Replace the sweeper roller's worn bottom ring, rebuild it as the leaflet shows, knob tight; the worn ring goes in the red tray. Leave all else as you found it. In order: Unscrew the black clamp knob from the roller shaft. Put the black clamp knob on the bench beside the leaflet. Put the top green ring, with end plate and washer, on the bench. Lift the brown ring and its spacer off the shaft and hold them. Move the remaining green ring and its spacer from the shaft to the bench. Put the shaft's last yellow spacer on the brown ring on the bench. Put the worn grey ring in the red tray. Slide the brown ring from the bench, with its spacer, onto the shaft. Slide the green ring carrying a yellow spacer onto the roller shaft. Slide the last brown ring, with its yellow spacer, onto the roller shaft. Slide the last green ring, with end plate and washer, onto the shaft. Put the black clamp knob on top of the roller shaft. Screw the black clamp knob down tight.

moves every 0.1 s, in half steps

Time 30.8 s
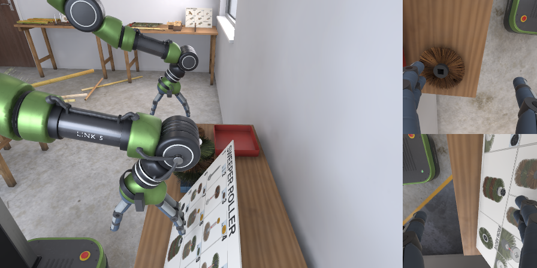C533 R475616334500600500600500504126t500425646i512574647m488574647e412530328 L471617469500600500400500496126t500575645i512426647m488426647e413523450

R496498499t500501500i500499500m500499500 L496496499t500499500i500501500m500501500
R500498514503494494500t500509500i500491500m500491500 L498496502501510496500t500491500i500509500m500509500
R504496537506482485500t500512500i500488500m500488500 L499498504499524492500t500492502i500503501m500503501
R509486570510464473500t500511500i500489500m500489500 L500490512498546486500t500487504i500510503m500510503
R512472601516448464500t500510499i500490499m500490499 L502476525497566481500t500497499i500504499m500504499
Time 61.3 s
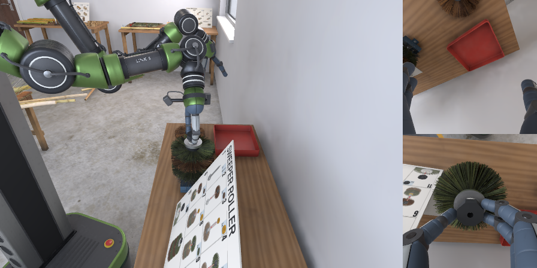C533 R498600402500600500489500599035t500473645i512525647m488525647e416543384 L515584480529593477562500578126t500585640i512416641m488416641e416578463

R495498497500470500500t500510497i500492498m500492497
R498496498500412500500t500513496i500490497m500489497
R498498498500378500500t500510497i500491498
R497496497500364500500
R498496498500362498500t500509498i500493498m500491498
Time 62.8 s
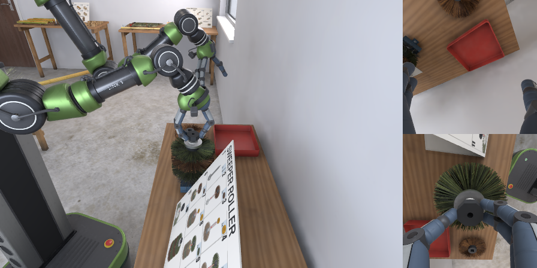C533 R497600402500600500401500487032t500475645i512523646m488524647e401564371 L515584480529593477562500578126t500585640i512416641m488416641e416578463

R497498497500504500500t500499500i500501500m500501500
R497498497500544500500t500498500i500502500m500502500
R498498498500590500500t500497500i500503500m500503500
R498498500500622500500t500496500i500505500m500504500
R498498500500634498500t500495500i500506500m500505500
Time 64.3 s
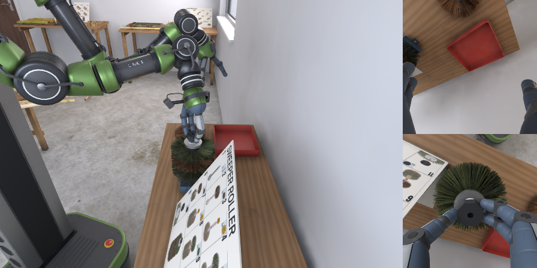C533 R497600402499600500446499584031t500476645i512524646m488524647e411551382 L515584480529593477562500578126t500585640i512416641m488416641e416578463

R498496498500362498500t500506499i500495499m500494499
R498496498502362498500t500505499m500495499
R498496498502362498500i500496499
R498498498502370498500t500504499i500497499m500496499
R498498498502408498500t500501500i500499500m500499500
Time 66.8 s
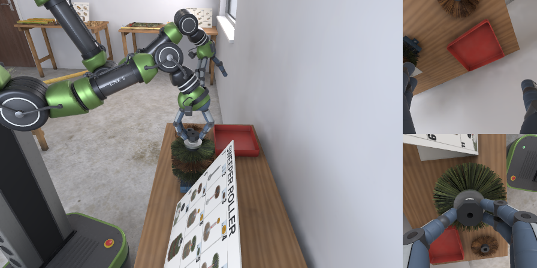C533 R497599402499600499400499498032t500475645i512523646m488524647e401563373 L515584480529593477562500578126t500585640i512416641m488416641e416578463

Rt500505499
Rm500496499
R498498498502498500500t500503499i500498499m500497499
Rt500502500i500498500
Ri500499500m500498500
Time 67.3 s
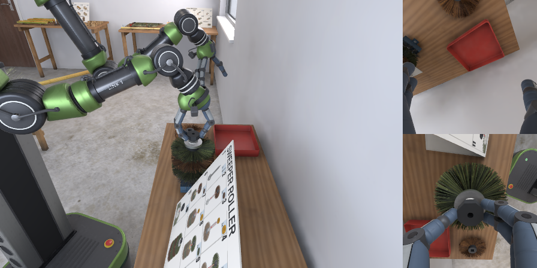C533 R498599402500600500401500487033t500475645i512524647m488525647e401564371 L515584480529593477562500578126t500585640i512416641m488416641e416578464

Rt500501500i500499500m500499500
R495498497500506500500t500499500i500501500m500501500
R495498497500544500500t500498500i500502500m500502500
R496498499500588500500t500496500i500503500m500503500
R498498500500622500500t500496500i500504500m500504500
R498498500500634500500t500495500i500505500m500505500
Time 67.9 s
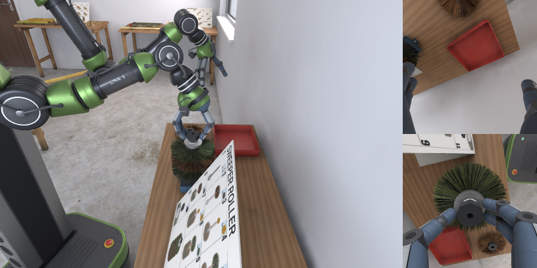C533 R497600402499600501404499528040t500471646i512527647m488528647e402562375 L515584480529593477562500578126t500585640i512416641m488416641e416578463

R498498498498636500500t500497500
R498498498498638500500t500505500i500495500m500494500
R498496498498638500500t500505500i500495500m500494500
R498496498498630498500t500505500i500495500m500494500
R497496497498592498500t500502499i500498499m500497499
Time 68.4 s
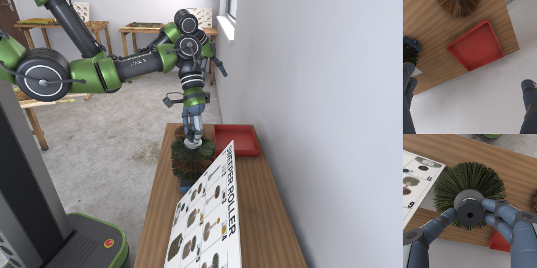C533 R497600402500600501475499597035t500473646i512525647m488525647e414547383 L515584480529593477562500578126t500585640i512416641m488416641e416578463

R495496497498540500500t500508498i500494498m500494498
R495496497500470500500t500509498i500493498m500493498
R498496498500414502500t500509498i500492499m500492498
R498496498500378500500i500492498
R498496498500364500500t500507498i500493498m500493498
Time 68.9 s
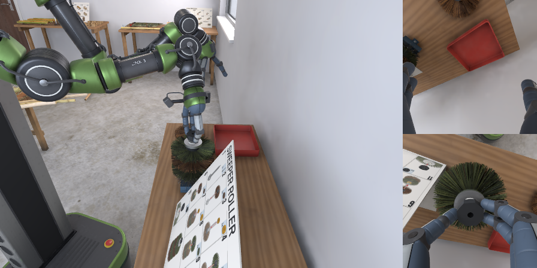C533 R497600402499600501455499589031t500476645i512524647m488524646e411551382 L515584480529593477562500578126t500585640i512416641m488416641e416578463

R496496499500362498500t500506499i500494499m500495499
R497496497500362498500t500505499i500495499
R498496498502362498500i500496499m500496499
R497498497502370498500t500503499i500497499m500497499
R498498498502408498500t500501500i500499500m500499500
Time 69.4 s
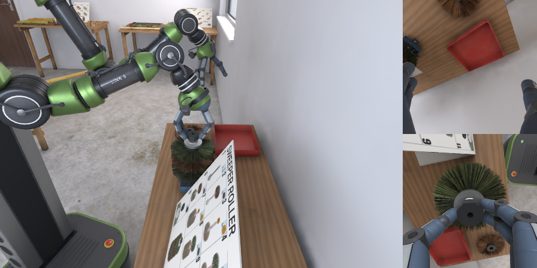C533 R497599402499600499400499507032t500475645i512524647m488524647e401563373 L515584480529593477562500578126t500585640i512416641m488416641e416578463

R497498497502460498500t500499500i500501500m500501500
R498498498502530500500t500498500i500502500m500502500
R498498498502586500500t500497500i500503500m500504500
R498498500502622500500t500496500i500505500m500504500
R498498498500634500500t500495500i500505500m500505500
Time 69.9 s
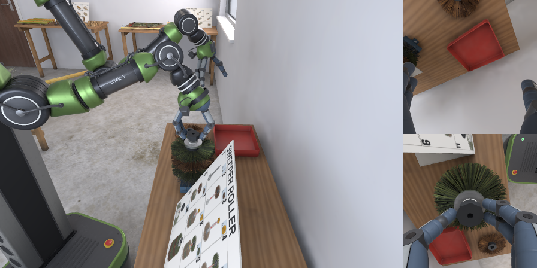C533 R497600402499600500404499528039t500471645i512527647m488527647e402562375 L515584480529593477562500578126t500585640i512416641m488416641e416578464

R498496498498638500500
R498496498498638500500t500505500i500495500m500495500
R498496498498638498500t500505500m500494500
R498498498498630498500t500505500
R495496497498592500500i500498499m500498499
